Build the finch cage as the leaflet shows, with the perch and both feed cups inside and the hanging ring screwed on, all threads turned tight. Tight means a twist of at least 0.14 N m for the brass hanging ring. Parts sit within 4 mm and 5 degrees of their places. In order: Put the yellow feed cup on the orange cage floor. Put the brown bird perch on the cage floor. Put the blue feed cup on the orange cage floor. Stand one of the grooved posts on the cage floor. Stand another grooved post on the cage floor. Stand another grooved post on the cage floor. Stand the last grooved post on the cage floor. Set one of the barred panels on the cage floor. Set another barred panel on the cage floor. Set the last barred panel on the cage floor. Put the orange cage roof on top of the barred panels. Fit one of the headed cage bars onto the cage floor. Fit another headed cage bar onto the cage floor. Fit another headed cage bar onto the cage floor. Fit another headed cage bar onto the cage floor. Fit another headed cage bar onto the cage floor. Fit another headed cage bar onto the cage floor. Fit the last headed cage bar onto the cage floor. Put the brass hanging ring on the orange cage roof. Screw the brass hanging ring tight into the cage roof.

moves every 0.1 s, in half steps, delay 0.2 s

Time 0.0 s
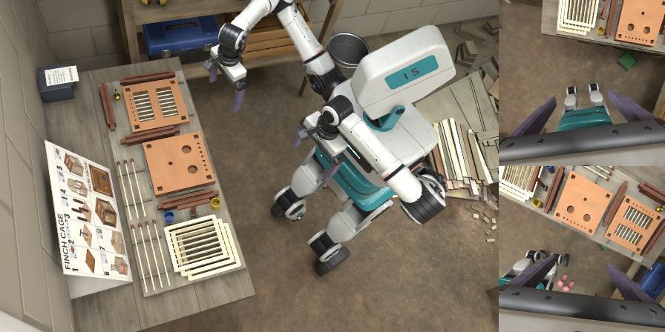C561 R518797479500600500442500581128e556745542 L584784414500600501441499581128e635730360

hold
B500500497
B500500489
B500500479
B500500468
R499500503 B500500458
B500500449
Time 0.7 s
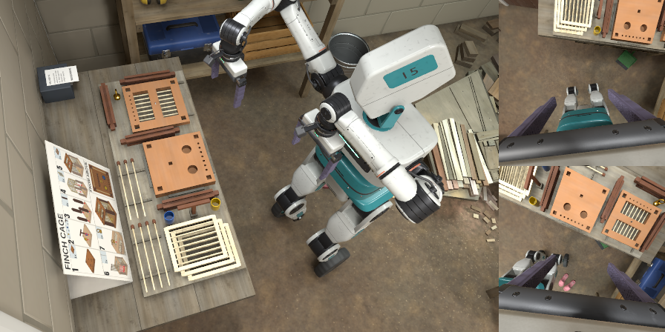C561 R519797485500600500445500584128e559745545 L582784416500600501445499584128e632730360

R501500502 L499500503 B500500442
B500500435
R501500502 B500500429
B500500425
B500500423
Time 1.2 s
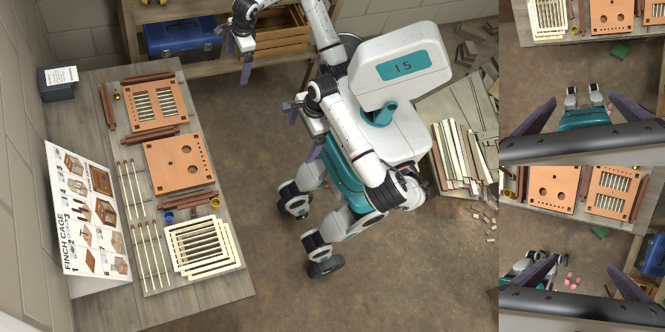C561 R529797513500600500465500594128e579745562 L575784432500600501465499594128e613730366

B500500423
B500500423
B500500425
B500500428
B500500433
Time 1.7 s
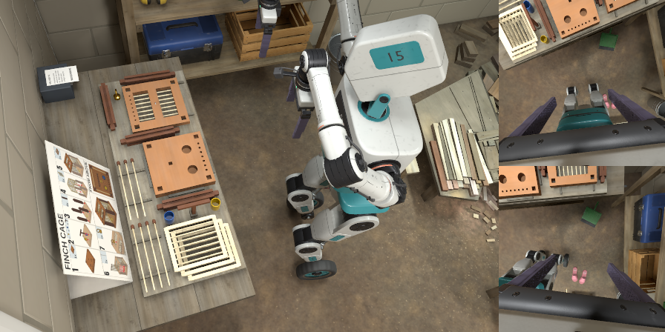C561 R552797545500600500494500600128e614746578 L572784455500600500494500600128e589730380

B500500439
B500500447
B500500455
R499500498 B500500465
L499500498 B500500475
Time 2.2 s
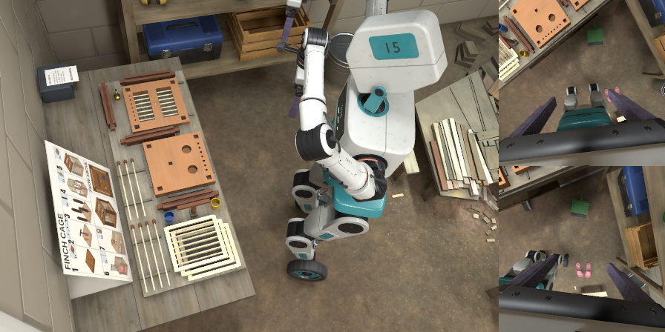C561 R576797566500600500517500598128e645746582 L574784473500600500517500599128e573730397

B500500485
R497500499 B502500494
L499500498 B509500500
R497500499 B521500501
B534500500
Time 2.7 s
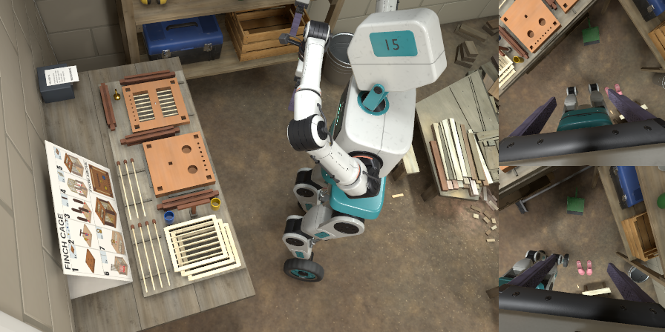C561 R583797570500600500524500597128e656745582 L575784477500600500524500597128e568730404

B545500500
B553500500
B559500500
B561500500
B561500500
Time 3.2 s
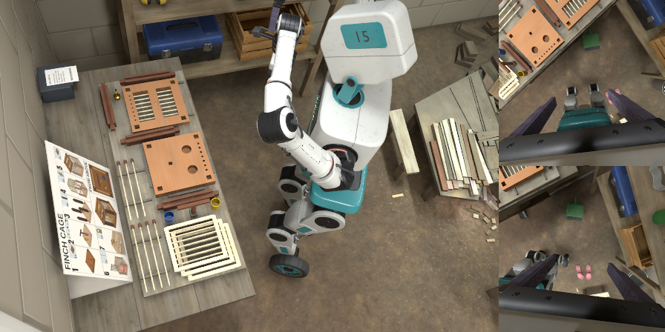C561 R561797575500600500524500597128e636745587 L553784483500600501524499597128e549730408

B557500500
B550500500
B540500500
B529500500
B517500500
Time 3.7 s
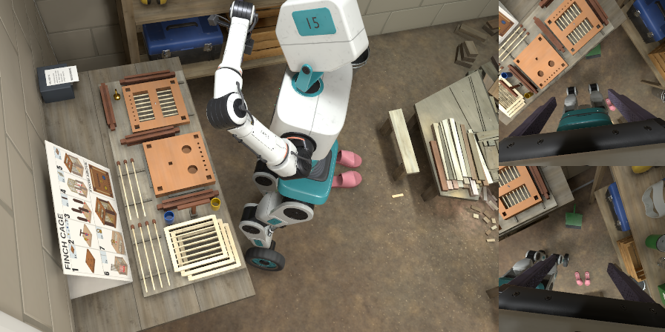C561 R530797583500600500524500597128e605745595 L522785490501600500524499597128e517730416

B505500502
B499500510
B498500523
B500500538
R495502499 B501500550
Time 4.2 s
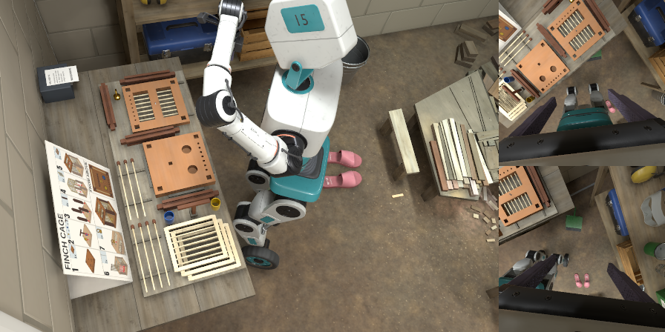C561 R522797583500600500522500598128e595745597 L517784490500600500522500598128e510730417

R496500498 B501500559
L501500497 B500500566
B500500571
R499500498 B500500573
B500500572
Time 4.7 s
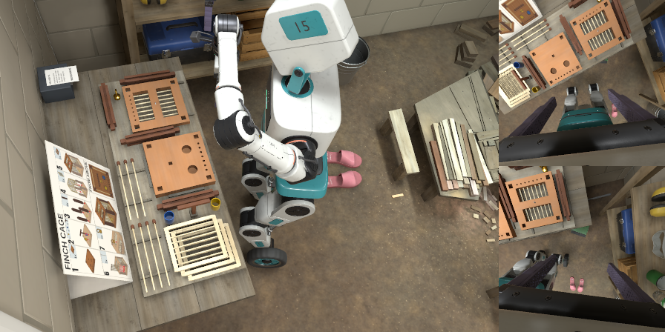C561 R499797566500600500500500600128e570745595 L514785474500600501500499600128e522730402

B500500568
B500500561
R501500502 B500500552
B500500542
B500500529
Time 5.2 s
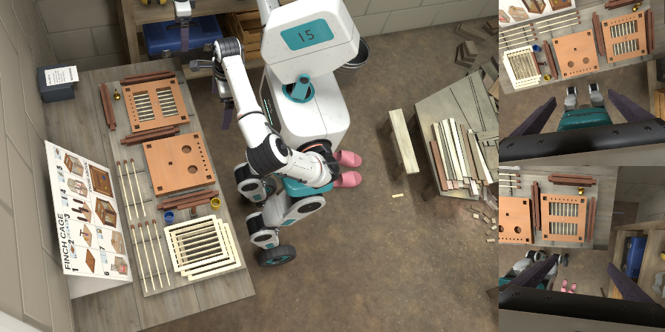C561 R477797539500600500475500597128e537745585 L515785454500600501475499597128e542730386

R501500502 B500500515
R502500503 L499500503
hold
hold
hold
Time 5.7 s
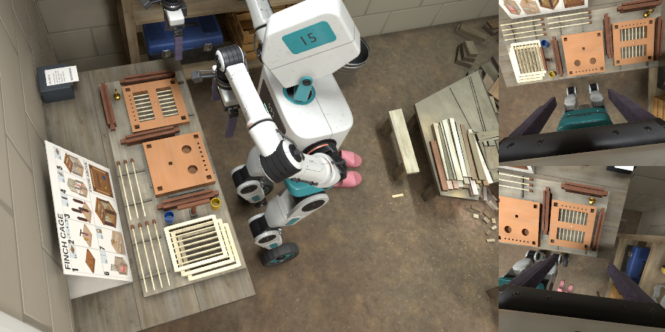C561 R472797530500600500468500595128e526745580 L516785448500600501467499595128e550730382

hold
hold
R499500503
R498500504497502502500
R497500506495506503500
R496502509492506502500e512510514
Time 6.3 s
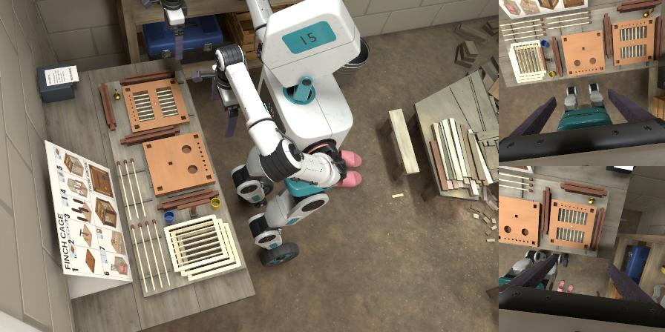C561 R472797531500600500468500595128e527745580 L516785449500600501467499595128e550730382

R493502511490508503500e516512516
R490502510487508505500e518518519
R490504510485510506500e520524523
R490504510483510507500e519532526
R489506509482510508500e517536525
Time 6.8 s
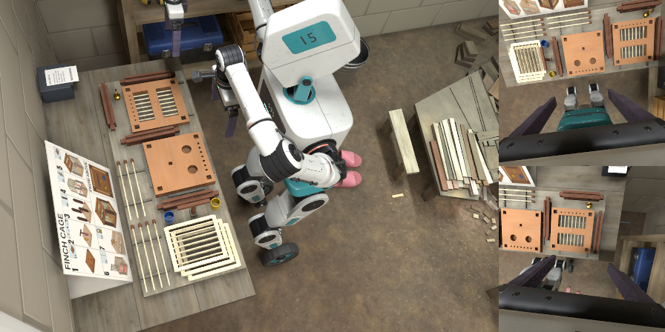C561 R470797533496599490474509596128e530749584 L516785449500600501467499595128e550730382

R486508504479510508500e517540525
R483510498476510507500e513544523
R482510492476510507500e508550521
R479510484474508508500e504554519
R479510475472504507500e500560516
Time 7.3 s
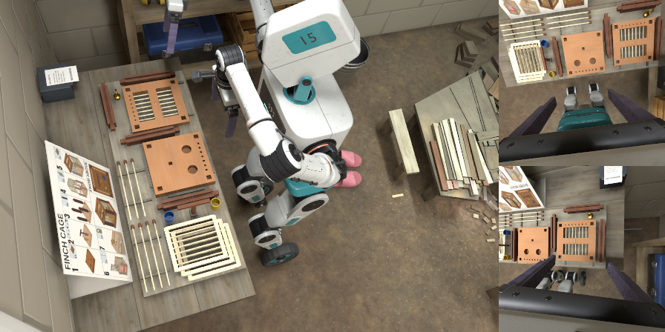C561 R467799534487595471483527595128e535760591 L516785449500600501467499595128e550730382

R477506465472502507500e493562511
R476504454472500507500e484558505
R476500442472498507500e475558501
R477496432472496507500
R480494426475492505500e462552487
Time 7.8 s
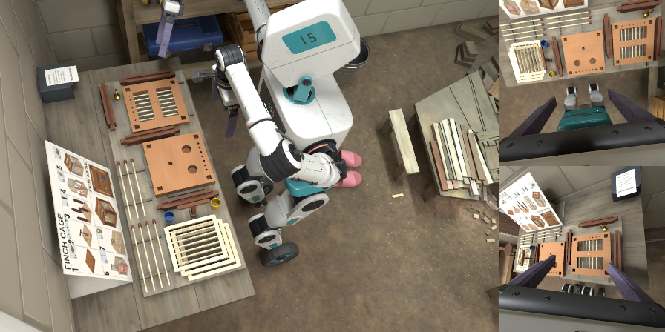C561 R460801525480582447483550585128e534776595 L516785449500600501467499595128e550730382

R485500426480490502500e450552478 Le499498498
R490514432488490495500e448538474
R500532440499488487500e446522471
R506542446507488484500e446514467
R509542451513488486500e447504464
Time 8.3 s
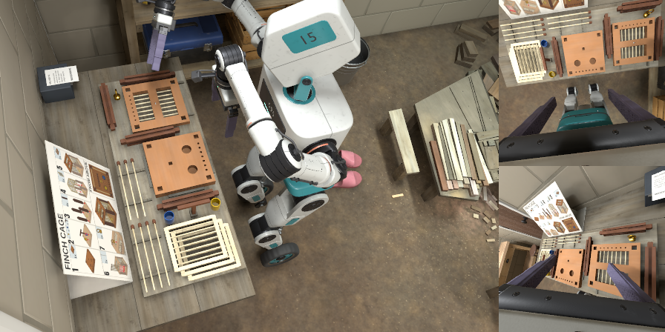C561 R456803506485572432476564573128e522790590 L516785449500600501467499595128e550730382

R512542454518486487500e447496461
R513538458522486490500e448488458
R511534463523488491500e453484458
R508528470525488495500e454474457
R506524478529490497500e460466459 Le502502499
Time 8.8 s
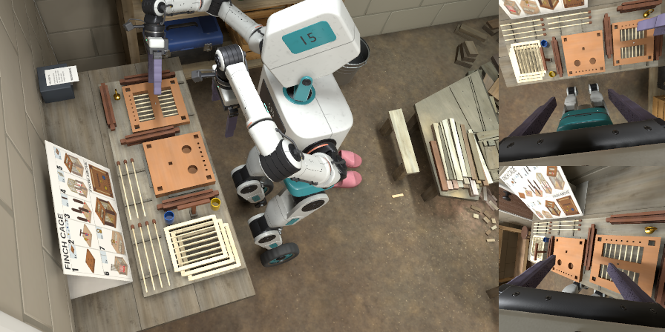C561 R459814493503582443474555579128e507790580 L516784449500600500467500595128e550730382

R504518486530492499500e467462459
R500514493529494502500e470462460
R497508499527496503500e478460466
R495506503526496506500e484454468
R492502509526498506500
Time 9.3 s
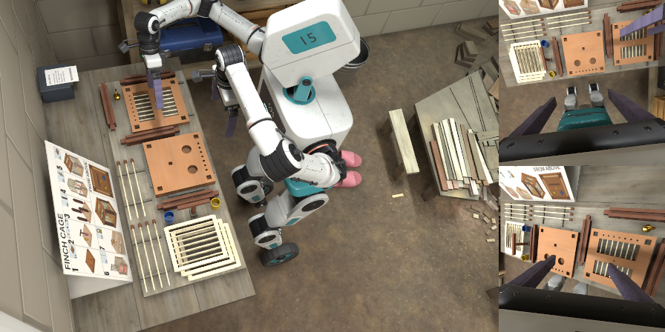C561 R460819488508594468468533589128e496781568 L516784449500600501467499595128e550730382

R491498512525500507500e488464472
R492496514522502506500e494460478
R492494514519502505500e496466481
R491494512515502505500e497474483
R493494511512500505500e500478488
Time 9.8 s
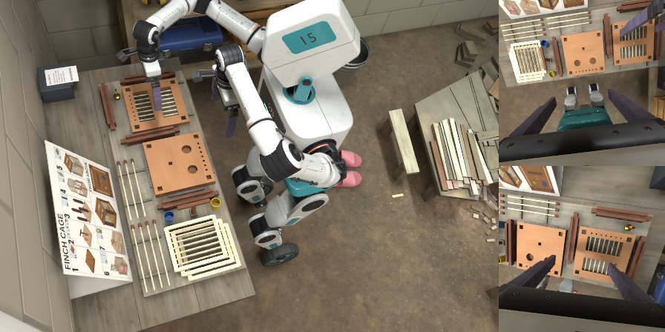C561 R458819491503600491467510594128e493770561 L516785449500600501467499595128e550730382

R495496507509500504500
R496496505
R498500504503500501500
hold
R500500500
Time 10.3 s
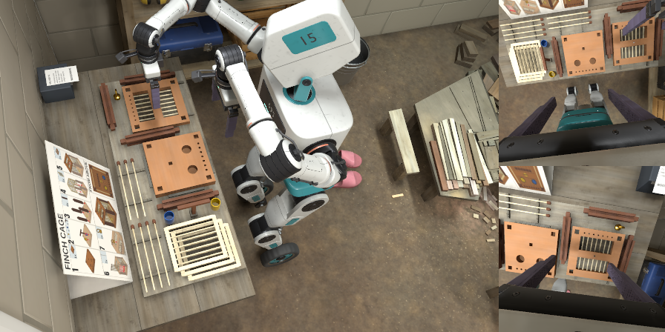C561 R456818493500600499468501595128e493766558 L516785448500600501467499595128e550730382

hold
L500500500500500500460
L499508491500500500460
L500520477500498500460
L502538460498496501460
L501556446497496499460
L501568437497494499460
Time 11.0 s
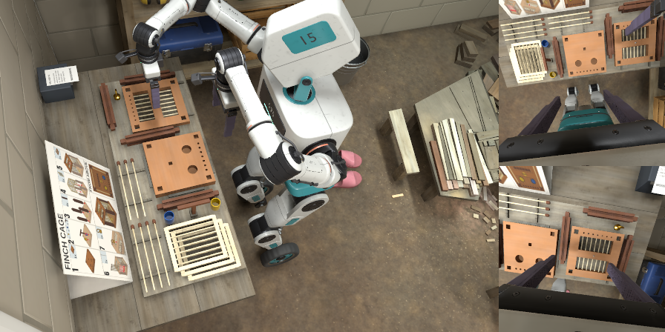C561 R456818493500600500467500595128e493766557 L516787446500600500467500594094e550731380

L500574436498492501460e514528444
L501576437498492501463e517528446
L502578439499492498500e515534450
L502580439499490498500
L501580442500486500500
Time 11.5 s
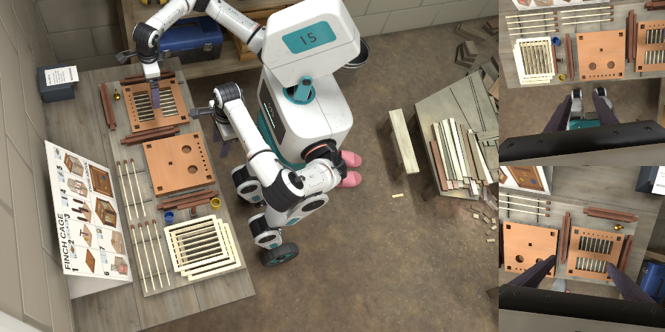C561 R456818493500600500467500595128e493765557 L516805430499600499461501592046e553739365

L502580443501484502500
L504582442500484500500e520538458
L505580449500484500500e518536464
L503576457501484502500e514536469
L503564468502488499500e508532477
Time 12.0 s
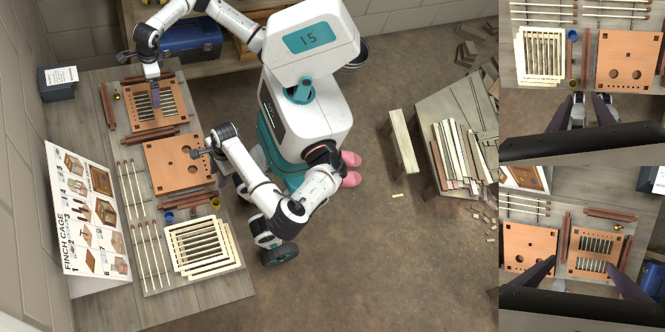C561 R456818493500600500467500595128e493766557 L517828413500600499449501586046e557750352

L502548483500494500500e500522488
L499528494e498512497
Le498502501
L500500500500500500500
hold
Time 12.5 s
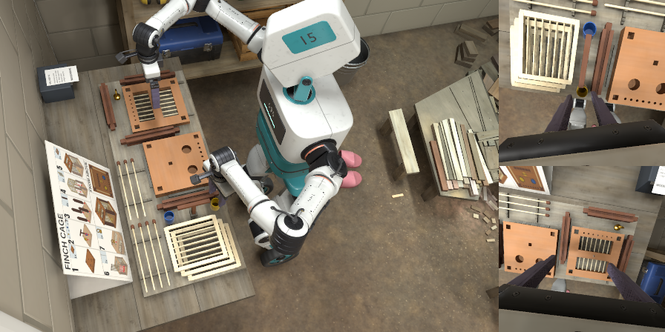C561 R456818493500600500467500595128e493765557 L517843406500600500442500581046e559758346

hold
L500502500
L498514501500498500500
L497528499
L497536499
L500538500
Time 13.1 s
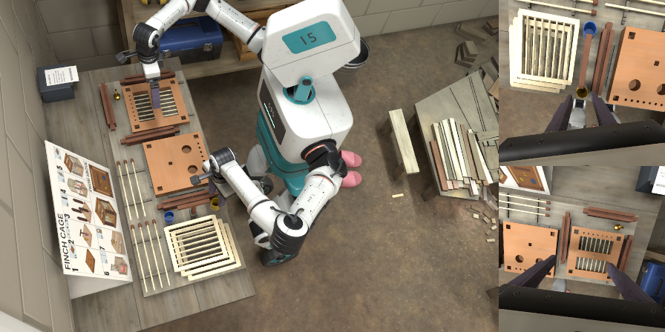C561 R456818493500600500467500595128e493765557 L517845406500600500442500581046e559758347

L500532500
L500524500
L500514500
hold
hold
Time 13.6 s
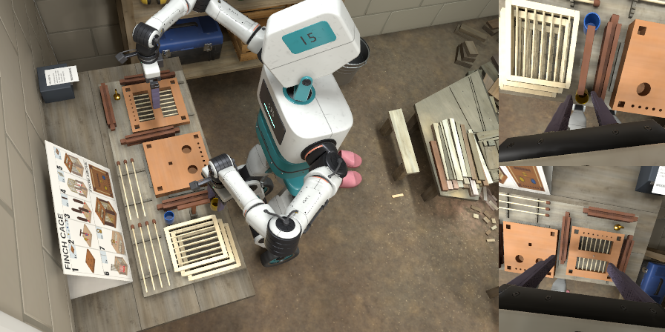C561 R456818493500600500467500595128e493765557 L517854406500600500441500581046e556762347

hold
L500498500500500500485
hold
hold
hold
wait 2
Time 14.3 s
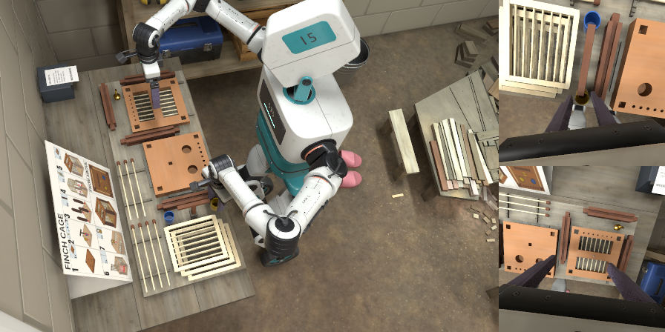C561 R456818493500600500467500595128e493765557 L517854406500600500441500581034e556763346

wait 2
L498482501
L498464504
L487456517499500503500e496472514
L475456533
L460460558
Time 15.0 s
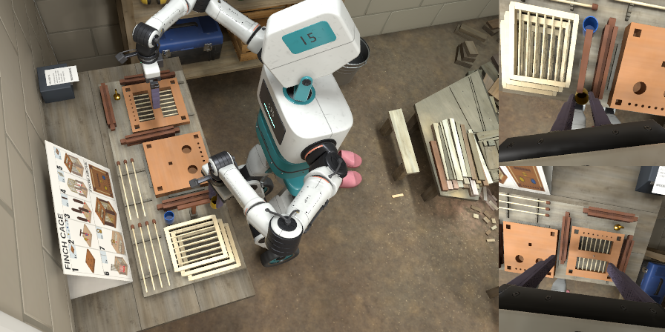C561 R456818493500600500467500595128e493765557 L516849407500600500441500581033e557761347

L448466574
L444474583500502500500
L444482583e441488574
L447500579502500499500e444500574
L453518571e450512569
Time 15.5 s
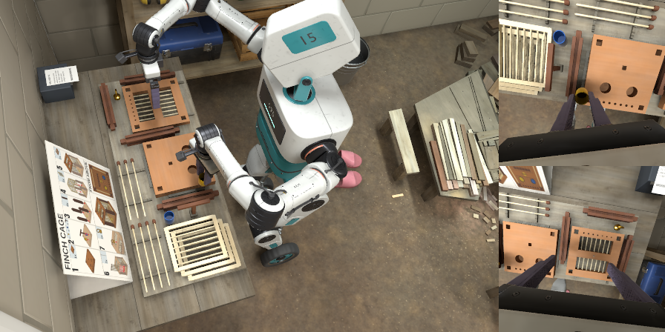C561 R456818493500600500467500595128e492765557 L504840425499600499442500581033e544755361

L469530546
L486532520
L496520505
hold
R500500500
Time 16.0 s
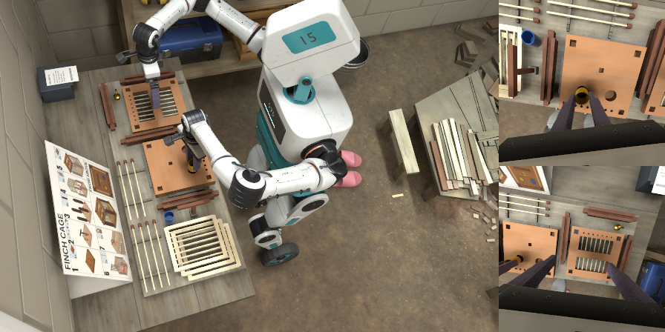C561 R456818493500600500467500595128e492765557 L495845438500600500442500581033e532758376

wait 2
L500506500
L501512502
L501516502
L500516500
L500516500
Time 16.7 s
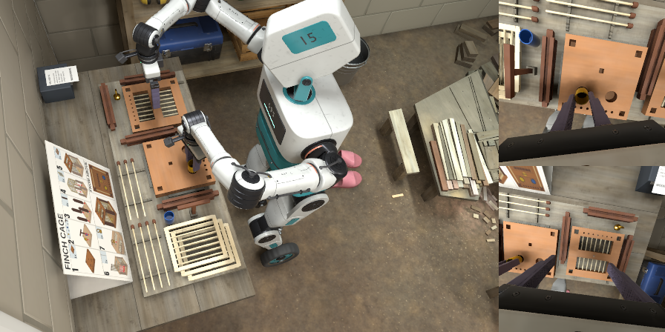C561 R456818493500600500467500595128e492765557 L495847438500600500442500581033e532759376

L500518500
L500520500
L500520500
hold
L500504500498500501500
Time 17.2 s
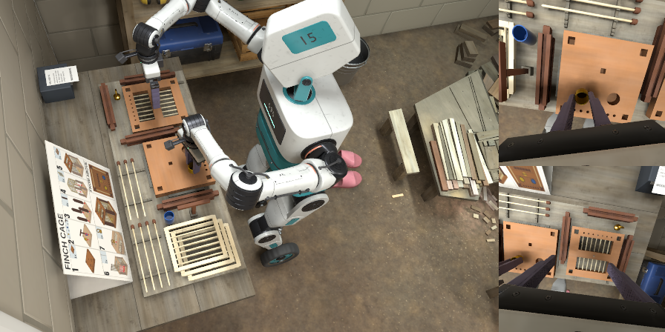C561 R456818493500600500467500595128e492765557 L495851439500600500442500581033e531761376

hold
hold
L500502500500500500521
hold
hold
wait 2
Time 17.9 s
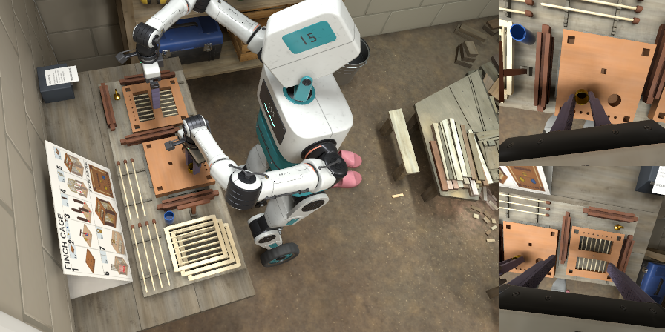C561 R456818493500600500467500595128e492765557 L495853439499600499442500581033e531762377

hold
L500500500
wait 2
L500478500
L498456497499498498500
L491446480499494498500
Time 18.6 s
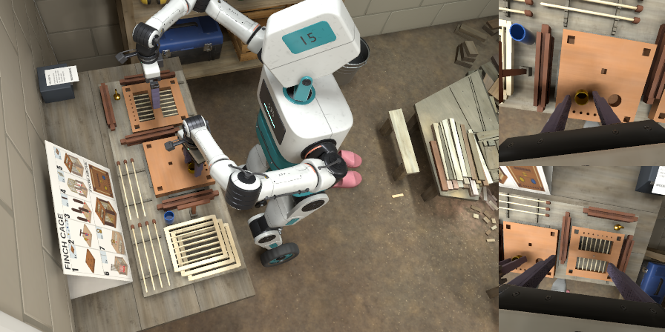C561 R456818493500600500467500595128e492765557 L495853438499600499442500581054e531762377

L483446459499488498500
L474450432499480498500
L470456413499476498500e533482460
L471466401499474498500
L475476397498472501500
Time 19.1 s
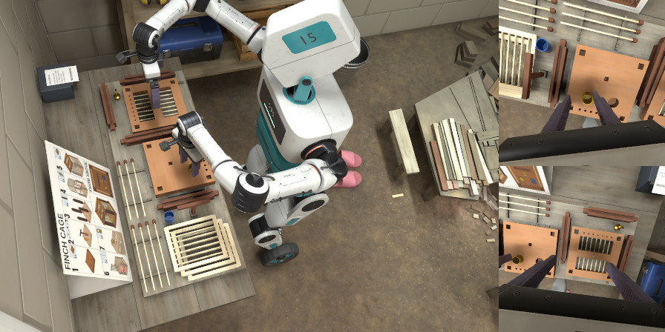C561 R456818493500600500467500595128e492765557 L492840430500600499434501575054e535757371

L477490396498472501500
L478504397500470500500
L469528411501470502500
L464548430501472502500
L474552459501480502500e493522495
